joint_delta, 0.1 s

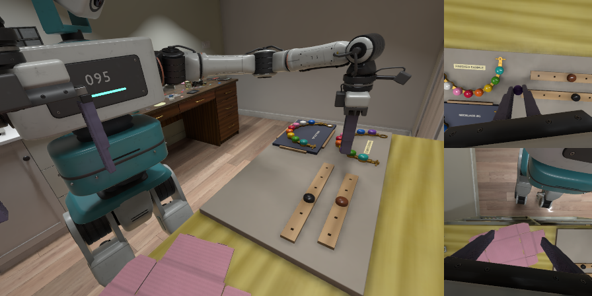R joints 109 41 -76 125 -63 102 -91, 305 -139 1053, 0 0 -100, 0 100 0, 128. L joints 76 62 -67 72 -99 98 28, 508 482 905, 0 0 -100, 34 -94 0, 24. Torso joints 333. Base. Camera 666 -126 1221, -67 58 -47, 69 71 -10

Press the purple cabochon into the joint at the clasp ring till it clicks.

L478586510515517489430476 B500500500
